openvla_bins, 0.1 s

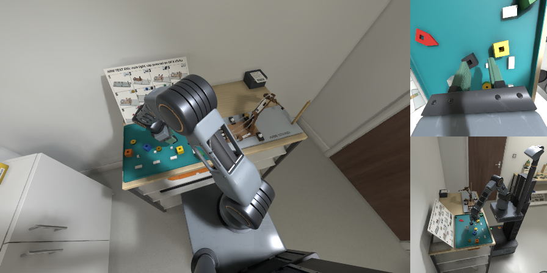R -169 4 735, 36 43 83, 32 78 -54, 36. Base. Camera 682, 0 -57 -82

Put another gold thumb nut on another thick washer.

114 135 126 128 123 121 98 128 128 128
